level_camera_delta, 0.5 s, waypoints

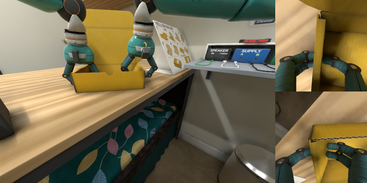R 0 111 368, -10 97 22, -98 -6 -18, 27, tips 0 -24 129, 12 21 130, -12 18 130. L -207 134 357, -12 98 13, 98 10 20, 5, tips 0 10 128, 12 -12 129, -12 -12 129. Base. Head -7 25. Camera 977, 0 42 91, 100 0 0

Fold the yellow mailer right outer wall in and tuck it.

R500515501502502493505t500500501i500504502m500504500 L501504500500499500495t500488494i500516489m500515491 B500500500 E499500
